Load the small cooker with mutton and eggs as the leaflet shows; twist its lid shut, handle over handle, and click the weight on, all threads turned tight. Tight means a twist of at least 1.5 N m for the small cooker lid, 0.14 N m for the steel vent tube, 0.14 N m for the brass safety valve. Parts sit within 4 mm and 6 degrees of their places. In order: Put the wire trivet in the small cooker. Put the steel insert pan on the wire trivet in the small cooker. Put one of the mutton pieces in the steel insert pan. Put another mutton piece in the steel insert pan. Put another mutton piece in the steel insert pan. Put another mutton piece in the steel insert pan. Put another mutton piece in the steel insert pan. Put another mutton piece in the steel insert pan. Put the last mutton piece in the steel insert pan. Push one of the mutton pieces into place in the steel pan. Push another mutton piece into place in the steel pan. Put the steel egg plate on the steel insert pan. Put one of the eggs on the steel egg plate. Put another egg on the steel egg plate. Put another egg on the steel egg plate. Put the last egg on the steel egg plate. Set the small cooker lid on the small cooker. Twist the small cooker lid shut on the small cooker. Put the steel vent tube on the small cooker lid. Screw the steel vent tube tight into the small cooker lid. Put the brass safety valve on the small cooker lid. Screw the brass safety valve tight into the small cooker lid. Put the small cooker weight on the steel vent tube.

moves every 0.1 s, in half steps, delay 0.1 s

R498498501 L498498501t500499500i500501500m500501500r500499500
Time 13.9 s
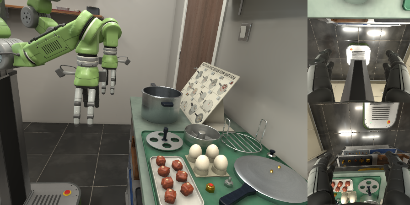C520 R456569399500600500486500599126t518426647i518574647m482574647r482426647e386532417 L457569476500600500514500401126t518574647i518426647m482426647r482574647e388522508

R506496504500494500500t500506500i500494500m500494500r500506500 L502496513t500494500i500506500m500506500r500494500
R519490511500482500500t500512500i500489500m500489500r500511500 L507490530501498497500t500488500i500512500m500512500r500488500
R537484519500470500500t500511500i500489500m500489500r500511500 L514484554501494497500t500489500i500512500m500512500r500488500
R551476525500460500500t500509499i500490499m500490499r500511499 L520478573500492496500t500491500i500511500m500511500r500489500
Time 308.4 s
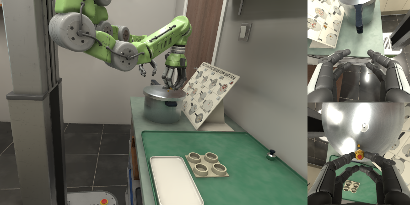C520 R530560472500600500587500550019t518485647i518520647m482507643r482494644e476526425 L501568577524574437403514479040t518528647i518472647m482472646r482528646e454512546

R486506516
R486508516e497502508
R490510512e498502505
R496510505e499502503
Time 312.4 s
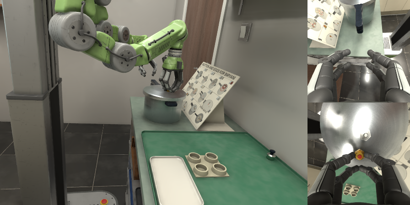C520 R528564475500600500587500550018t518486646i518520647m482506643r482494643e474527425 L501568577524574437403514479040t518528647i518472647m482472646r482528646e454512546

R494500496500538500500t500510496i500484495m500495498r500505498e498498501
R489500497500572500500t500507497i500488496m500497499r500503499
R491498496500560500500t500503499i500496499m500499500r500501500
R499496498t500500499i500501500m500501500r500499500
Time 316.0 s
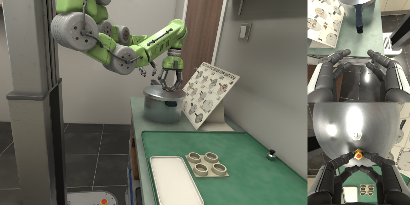C520 R527563476500600500596500529024t518480647i518520647m482509643r482492643e475528426 L501568577524574437403514479040t518528647i518472647m482472646r482528646e454512546

R514496506500386500500t500499500
R512498510500382500500i500501500m500506502r500493502
R508500512500382500500m500508503r500491503
R505498513502382499500m500509503r500491503
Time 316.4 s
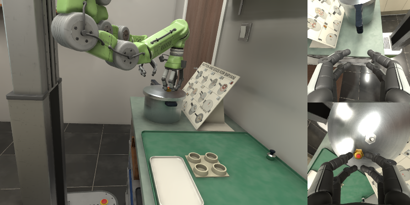C520 R530563478500600500545501589027t518479647i518522647m482514644r482486645e476524427 L501568577524574437403514479040t518528647i518472647m482472646r482528646e454512546

R501498515502382499500r500494502
R498498514500380500500t500499500m500504501r500496501
R494500514500380500500
R493504513500388500500t500503500i500497500m500498500r500502500
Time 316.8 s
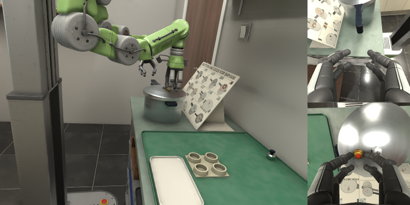C520 R530563481500600500463500593027t518478647i518521647m482520646r482479646e477520429 L501568577524574437403514479040t518528647i518472647m482472646r482528646e454512546

R495506507500428500500t500505500i500495500m500496500r500505500
R496504502t500505500i500495500
R496500497502496499500t501500500i500495500m500496500r500504500
R498500496502508499500t500504498i500494497m500495498r500505498
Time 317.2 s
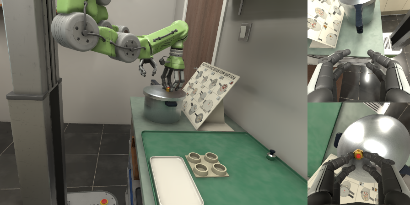C520 R529564483500600500436500577021t518481647i518518647m482516646r482484646e477519429 L501568577524574437403514479040t518528647i518472647m482472646r482528646e454512546

R502502490500546500500t500510496i500487495m500489496r500511496
R505500484500590500500t500514494i500482492m500485493r500515493
R503500480500614500500t500513495m500488495
R501500479500620500500t500514495i500481493r500508497
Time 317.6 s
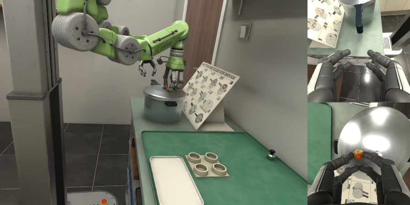C520 R530564480500600500482500598018t518483646i518517646m482506642r482494642e477522428 L501568577524574437403514479040t518528647i518472647m482472646r482528646e454512546

R496498479500620500500
R493498481500618500500
R489500483500618500500
R487500484500620500500
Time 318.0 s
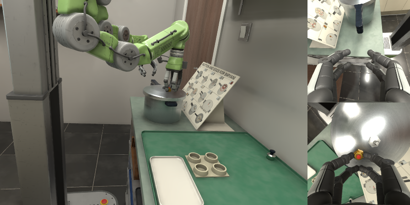C520 R530564477500600500561500579018t518483646i518517646m482507642r482495643e476527427 L501568577524574437403514479040t518528647i518472647m482472646r482528646e454512546

R485500488500620500500
R484500490500612500500
R488500495500572500500
R494500496
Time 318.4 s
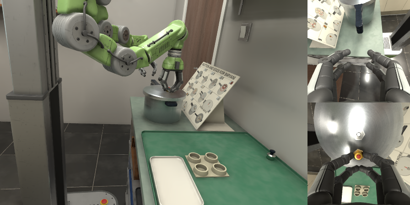C520 R527564475500600500598500519018t518483646i518517646m482507642r482495643e475530426 L501568577524574437403514479040t518528647i518472647m482472646r482528646e454512546

R498500496500504500500
R499500498
Rt500510497i500486495m500495498r500505498
R499498498t500503499i500495498m500498499r500502499
R499496498t500499500i500501500m500501500r500499500
R499494498i500501500m500501500r500499500
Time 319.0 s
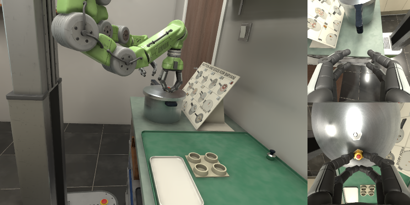C520 R527564475500600500598500517020t518482647i518518647m482507643r482494643e475530426 L501568577524574437403514479040t518528647i518472647m482472646r482528646e454512546

R499494498500492500500t500499500i500502500m500502500r500498500
R504494500500454500500t500498500i500502500m500502500r500498500
R510494502500412500500t500497499i500503500m500503500r500497500
R513496507500386500500t500498500m500505501r500495501
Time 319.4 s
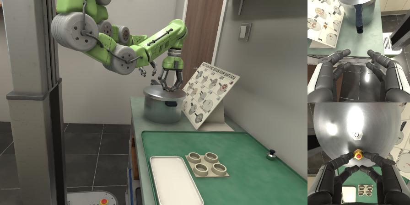C520 R528563476500600500593500537024t518480647i518520647m482509643r482492643e475527426 L501568577524574437403514479040t518528647i518472647m482472646r482528646e454512546

R512498510500382500500m500508502r500491502
R509498513500380500500m500509503r500490503
R505498513502382499500m500507503r500492503
R501498515502382499500t501500500m500505502r500495502
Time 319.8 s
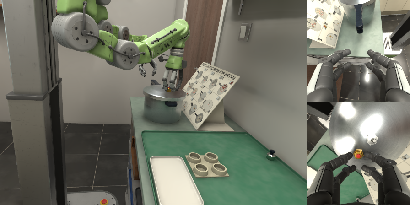C520 R530563478500600499535501594028t518478647i518522647m482518645r482483645e477523428 L501568577524574437403514479040t518528647i518472647m482472646r482528646e454512546

R498500514500382500500r500497501
R494500514500380500500r500498500
R492504511500388500500t500503500i500497500m500498500r500503500
R492504506502428499500t500505500i500495500m500495500r500505500
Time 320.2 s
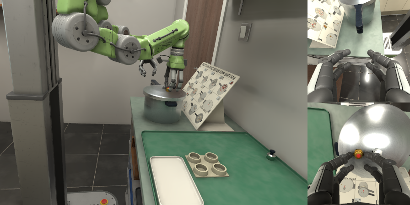C520 R530563482499600500454500589027t519478647i518521647m482521646r482479647e477519429 L501568577524574437403514479040t518528647i518472647m482472646r482528646e454512546

R496504502502470499500t500505500r500505500
Rt500502500i500495500m500495500r500504500
R500502496500508500500t500505498i500493498m500495498r500506498
R502502490500548500500t500510496i500487494m500489495r500512495
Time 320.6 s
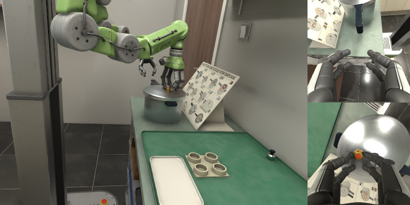C520 R529564483500600500436500577021t519481647i518518647m482515646r482485647e477519429 L501568577524574437403514479040t518528647i518472647m482472646r482528646e454512546

R504500487500590500500t500513494i500481491m500486493r500516492
R504500482500614500500i500482492m500489495r500512494
R501500479500620500500t500514495i500481493m500492497r500508497
R496498479500620500500i500482493
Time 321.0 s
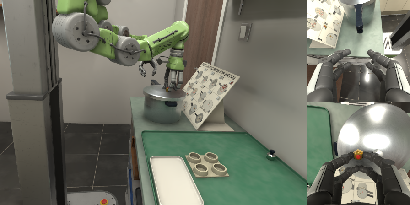C520 R530565480500600500492500600018t519483646i518517646m482507642r482495642e477524428 L501568577524574437403514479040t518528647i518472647m482472646r482528646e454512546

R493498481500620500500
R489498483500618500500
R487500484500618500500
R485500488500618500500
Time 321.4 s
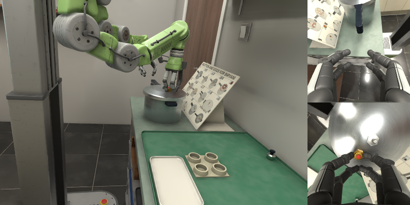C520 R529564477500600500569500573018t518483646i518517646m482507643r482495643e476529427 L501568577524574437403514479040t518528647i518472647m482472646r482528646e454512546

R484498490500612500500t500510497i500485495m500495498r500505498
R488498495500572500500t500503499i500495499m500498499r500502499
R494496496500530500500t500499500i500501500m500501500r500499500
R498494496i500501500m500501500r500499500
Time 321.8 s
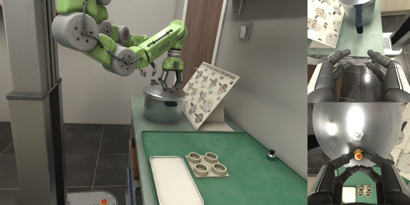C520 R527564475500600500598500518020t518482647i518518647m482507643r482494643e475530426 L501568577524574437403514479040t518528647i518472647m482472646r482528646e454512546

R499494498500492500500t500498500i500502500m500502500r500498500
R504494500500452500500m500502500r500498500
R511494503500410500500t500497499i500503499m500503500r500497500
R514496506500386500500t500498500m500506501r500493501
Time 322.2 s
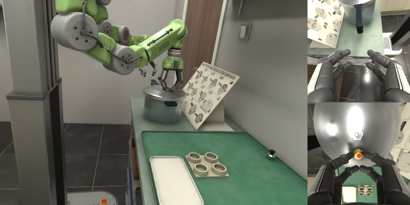C520 R528563476500600500593500537024t518480647i518520647m482509643r482492643e475527426 L501568577524574437403514479040t518528647i518472647m482472646r482528646e454512546

R512498510500382500500t500499500i500501500m500509502r500490502
R508500512500382500500m500509503r500490503
R505500513502380499500
R501498515502380499500m500504502r500495502
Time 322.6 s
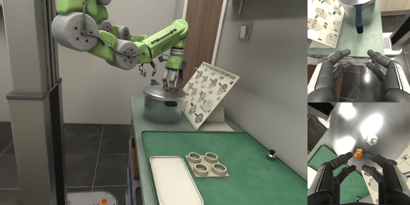C520 R530563478500600500535501594027t518478647i518522646m482518645r482482645e477523428 L501568577524574437403514479040t518528647i518472647m482472646r482528646e454512546

R498498514500382500500
R494500514500382500500
R493504513500390500500t500503500i500498500m500498500r500503500
R493504508502428499500t500505500i500495500m500495500r500505500
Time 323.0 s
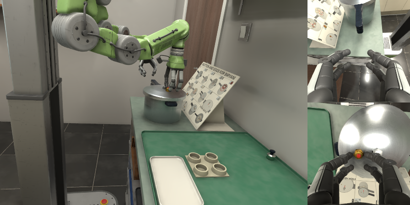C520 R530564482500600500454500589027t518478647i518521646m482521647r482479647e477519429 L501568577524574437403514479040t518528647i518472647m482472646r482528646e454512546

R496504502502470499500t500505500r500505500
Rt500501500i500495500m500496500r500504500
R498502496500508500500t500505498i500494498m500495498r500505498
R502500490500548500500t500509496i500487495m500489495r500511495
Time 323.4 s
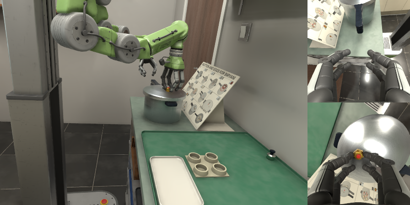C520 R530564483500600500436500577021t518481647i518518647m482516647r482484647e477520429 L501568577524574437403514479040t518528647i518472647m482472646r482528646e454512546

R503500485500590500500t500514495i500482492m500485493r500516493
R503500480500614500500t500513495
R501500479500618500500t500514495i500482493m500492497
R496498479500620500500
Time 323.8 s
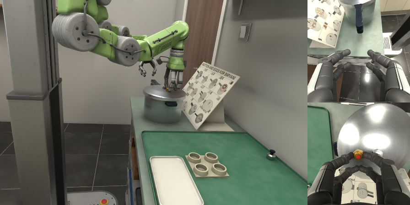C520 R530565480500600500492500600019t518483646i518517646m482506642r482494642e477524428 L501568577524574437403514479040t518528647i518472647m482472646r482528646e454512546

R493498481500620500500
R489500483500618500500
R487500484500618500500
R485500488500618500500
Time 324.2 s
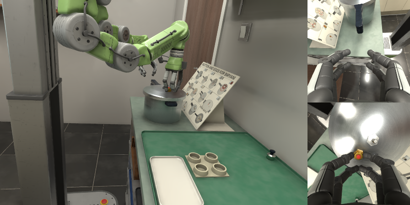C520 R529565477500600500569500572018t518483646i518517646m482506642r482494642e476529427 L501568577524574437403514479040t518528647i518472647m482472646r482528646e454512546

R484500490500612500500
R488500495500572500500
R494500496500530500500
hold
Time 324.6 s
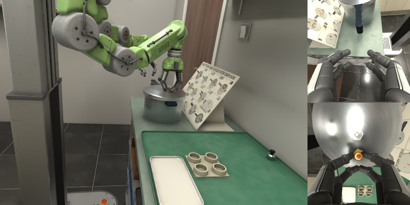C520 R527565475500600500598500518018t518483646i518517646m482506642r482494642e475530426 L501568577524574437403514479040t518528647i518472647m482472646r482528646e454512546

Re495462494
hold
hold
R499498498t500510497i500486495m500495498r500505498
R499496498t500503499i500495498m500498499r500502499
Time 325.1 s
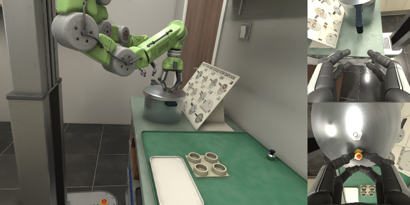C520 R527565475500600500599500517019t518483647i518517646m482506643r482494643e475530426 L501568577524574437403514479040t518528647i518472647m482472646r482528646e454512546

R499494498t500499500i500501500m500501500r500499500
R499492498500492500500i500501500m500501500r500499500
R504492500500454500500t500499500i500502500m500502500r500498500
R511494503500410500500t500498500i500502500m500502500r500498500
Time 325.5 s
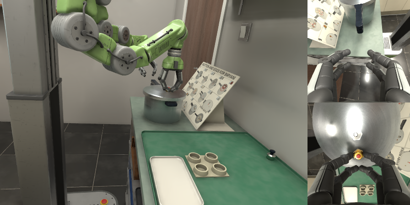C520 R527564476500600500596500529022t518481647i518519647m482508643r482492643e475528426 L501568577524574437403514479040t518528647i518472647m482472646r482528646e454512546

R513498507500386500500t500497500i500503500m500504500r500497500
R512498510502382499500i500502500m500509502r500491502
R508498512502382499500m500510503r500490503
R506498512500382500500m500509503r500491503
